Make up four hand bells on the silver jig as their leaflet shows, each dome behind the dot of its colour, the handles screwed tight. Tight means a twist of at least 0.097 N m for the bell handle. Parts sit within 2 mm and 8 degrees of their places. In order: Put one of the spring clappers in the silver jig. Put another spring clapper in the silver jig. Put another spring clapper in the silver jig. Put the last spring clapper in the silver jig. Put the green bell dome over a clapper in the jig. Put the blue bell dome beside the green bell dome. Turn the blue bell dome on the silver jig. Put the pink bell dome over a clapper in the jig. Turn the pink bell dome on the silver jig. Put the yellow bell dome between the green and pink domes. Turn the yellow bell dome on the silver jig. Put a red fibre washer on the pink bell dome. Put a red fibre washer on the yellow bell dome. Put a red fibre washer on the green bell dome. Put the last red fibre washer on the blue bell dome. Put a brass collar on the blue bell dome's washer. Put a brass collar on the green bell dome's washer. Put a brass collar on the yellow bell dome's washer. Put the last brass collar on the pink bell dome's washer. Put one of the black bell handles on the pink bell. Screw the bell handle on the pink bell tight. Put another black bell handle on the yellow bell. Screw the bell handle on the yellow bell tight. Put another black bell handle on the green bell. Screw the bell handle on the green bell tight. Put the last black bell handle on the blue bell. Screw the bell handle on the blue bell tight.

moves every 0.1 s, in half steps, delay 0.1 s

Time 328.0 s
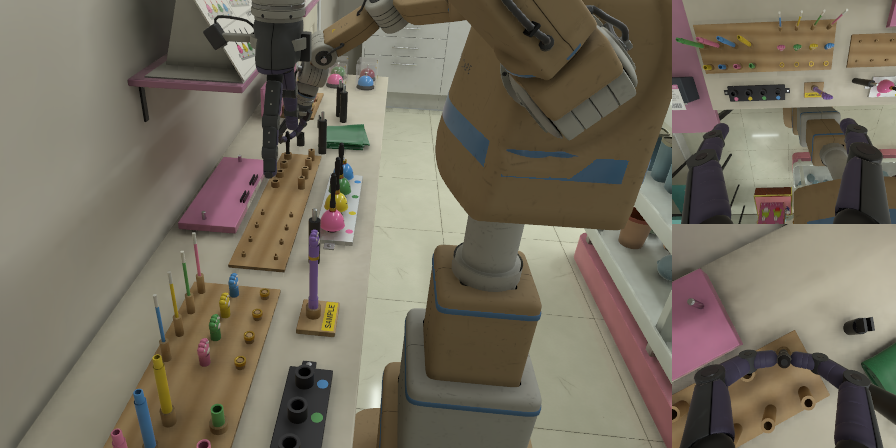C531 R466654618467591524559500581012t500485630i500514630e531555585 L484568411501600500509500600126t500575646i500426647e510495364

R503482497
R503468499t500508496i500488494
R503458497
R507454494501500498500
R523460477
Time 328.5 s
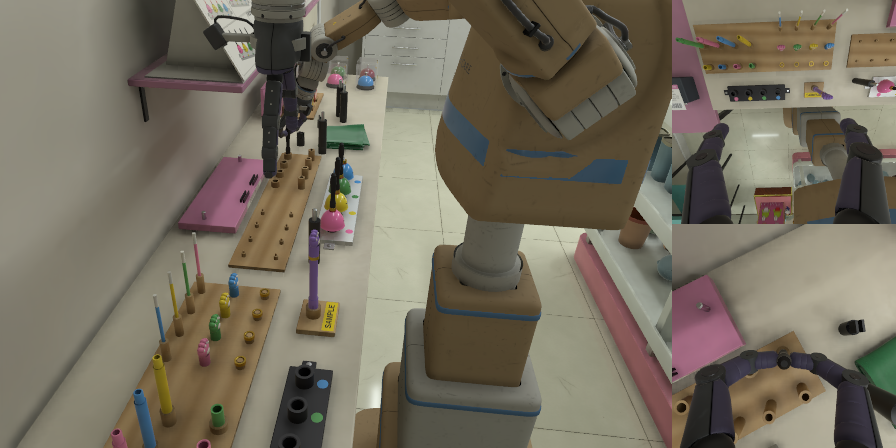C531 R466650618467591524559500581009t500487629i500512629e533551587 L484568411501600500509500600126t500575646i500426647e510495364

R544466460
R561472446e559484535
R575476435e562490532
R578480432e555490524
R577482429e547490518
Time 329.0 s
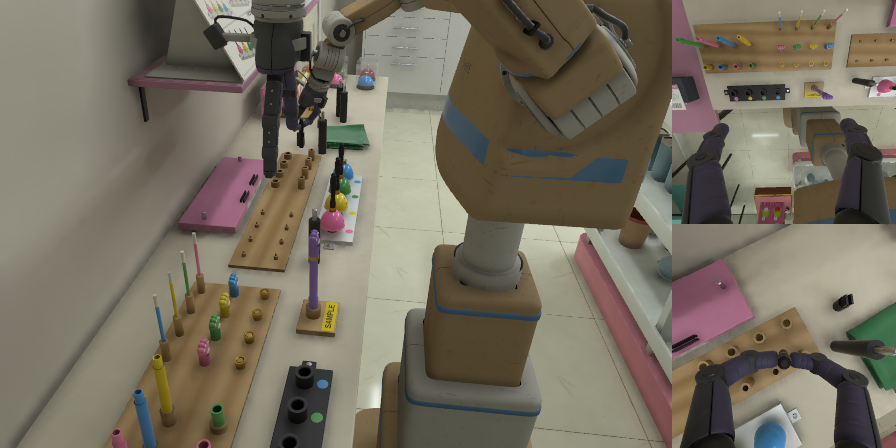C531 R479641607467591525559499581009t500487629i500512629e547545596 L484568411501600500509500600126t500575646i500426647e510494364

R578484427
R577484429
R571482437
R560482448
R546482459
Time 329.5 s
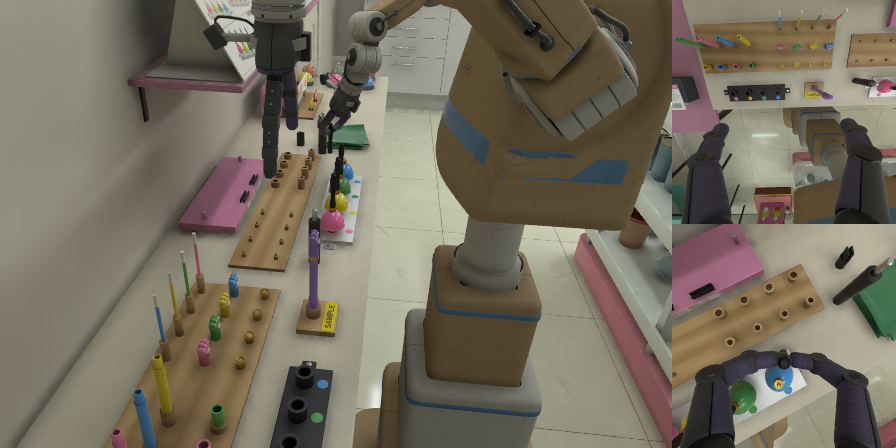C531 R497637590467591524559500581009t500487629i500512629e559543600 L484568411501600500509500600126t500575646i500426647e510495364

R530482472
R515488485
R507498494
hold
hold
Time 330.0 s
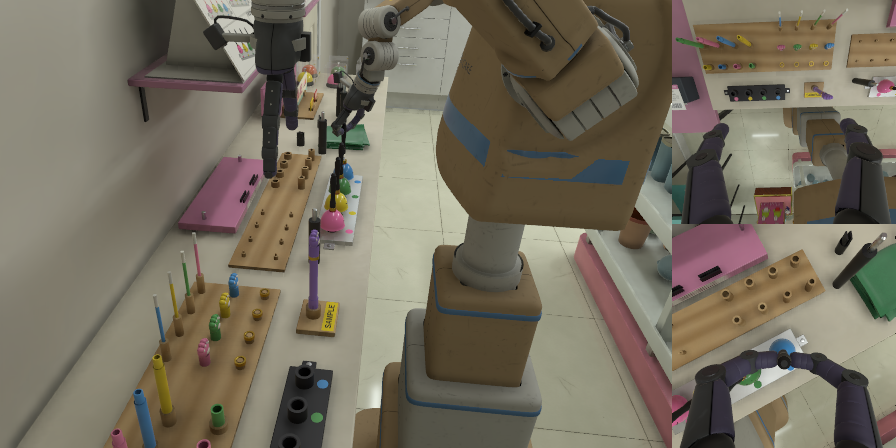C531 R506634582467591524559500581009t500487629i500512629e561543601 L484568411501600500509500600126t500575646i500426647e510495364

hold
R504500495500498500500
R505504493
R505510493
R503514497
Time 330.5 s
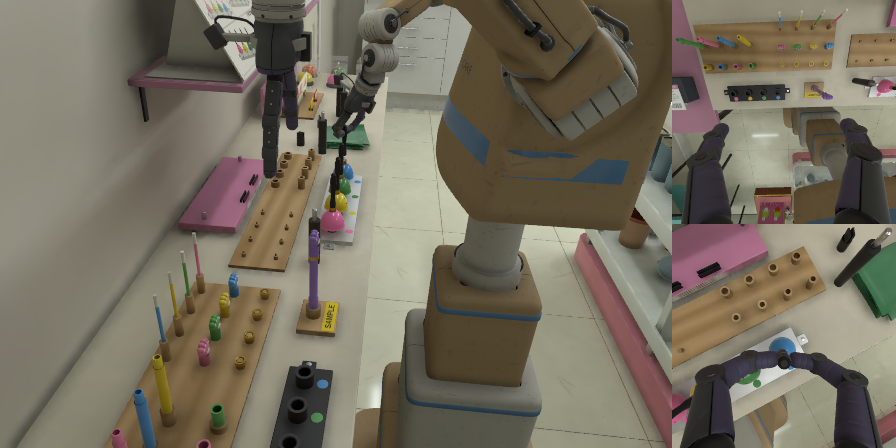C531 R506635582467591524558500581009t500487629i500512629e561543601 L484568411501600500509500600126t500575646i500426647e510495364

R503512499
R501506498
hold
R503500497
hold
